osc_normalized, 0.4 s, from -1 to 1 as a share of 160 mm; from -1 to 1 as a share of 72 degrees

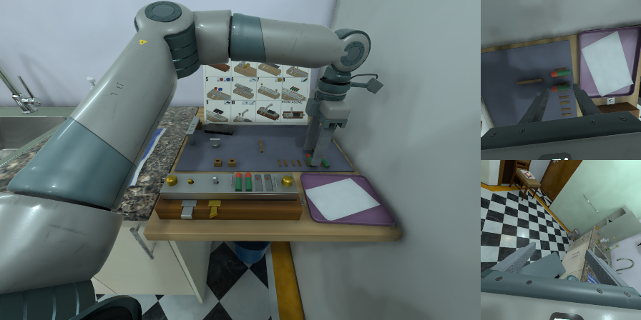R -145 -3 443, -37 78 -50, 60 61 52, 128. L 603 1 34, 0 0 -100, -92 -38 0, 63. Base. Head 22 39. Camera 133 33 350, 72 30 -63, 38 -92 0

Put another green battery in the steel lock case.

[0.000, 0.000, 0.000, 0.000, 0.000, 0.000, -1.00, 0.002, -0.001, -0.042, 0.000, 0.000, 0.000, 0.44, 0.000, 0.000, 0.000, 0.000, 0.000]
